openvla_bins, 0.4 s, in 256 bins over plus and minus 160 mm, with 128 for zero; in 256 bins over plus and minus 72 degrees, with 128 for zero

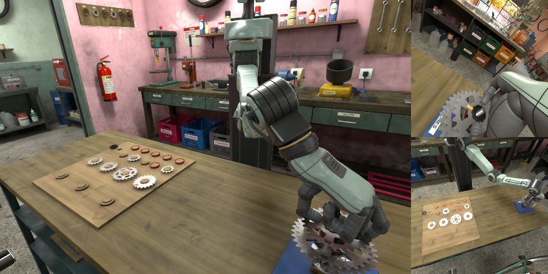R 234 171 407, 7 92 38, 76 20 -62, 25, tips 22 26 129, 22 87 131, 8 52 83, -13 49 73. Base. Camera 450, -5 -93 -37

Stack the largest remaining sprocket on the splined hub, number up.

128 130 129 128 128 128 22 128 128 128 128 128 128 128 128 128 128 128 128 128 128 128
